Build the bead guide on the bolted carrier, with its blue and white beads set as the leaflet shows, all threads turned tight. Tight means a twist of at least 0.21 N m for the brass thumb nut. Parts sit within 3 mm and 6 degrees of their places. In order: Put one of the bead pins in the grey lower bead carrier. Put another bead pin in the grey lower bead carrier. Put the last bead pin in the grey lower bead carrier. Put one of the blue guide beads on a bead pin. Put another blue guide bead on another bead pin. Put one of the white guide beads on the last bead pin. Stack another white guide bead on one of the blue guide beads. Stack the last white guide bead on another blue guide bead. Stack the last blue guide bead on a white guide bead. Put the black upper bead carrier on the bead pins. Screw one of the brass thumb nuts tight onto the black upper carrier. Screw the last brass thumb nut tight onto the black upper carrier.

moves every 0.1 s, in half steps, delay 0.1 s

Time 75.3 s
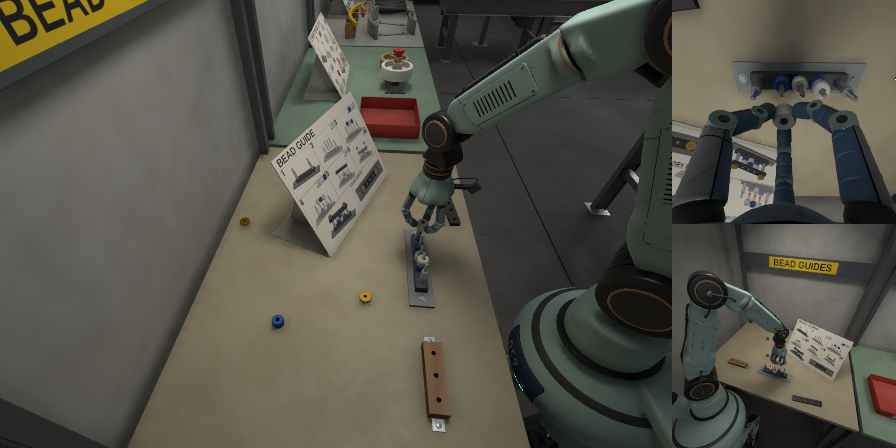C545 R553644391499600500442500418022t500481646i517510646m484510646e593522341

Rt500507497i491493495m507495497
hold
hold
R500508500t500508497
R500518500
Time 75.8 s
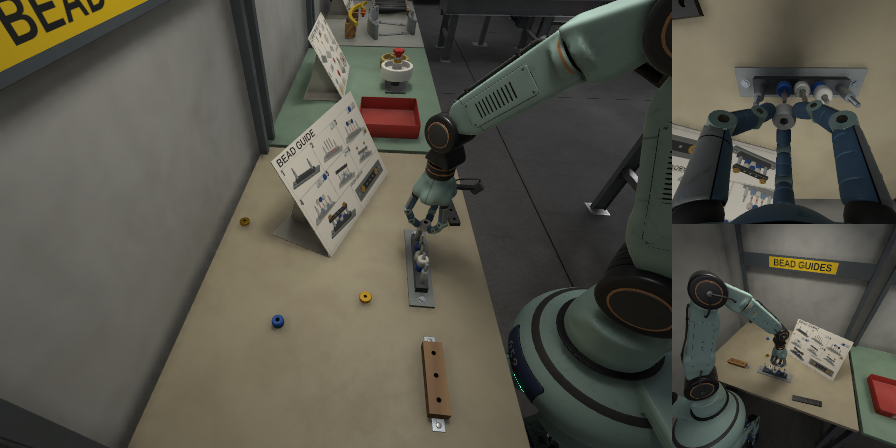C545 R555644391500600500442500418023t500481646i517510646m483509646e593522341

R500528500
R500538500
R500546500
R500550500
R500542500
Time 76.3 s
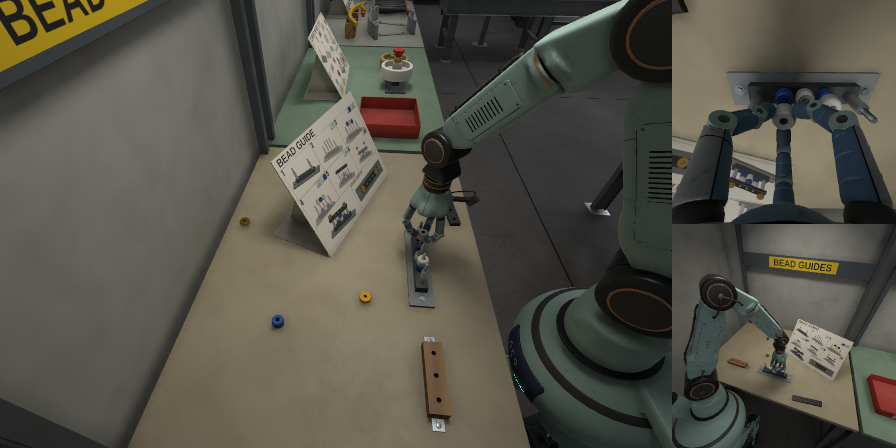C545 R555654391500600500442500418023t500481646i517510646m483509646e589525346

R500530500
R500516500
hold
hold
Rt500506498i493494497m506497498
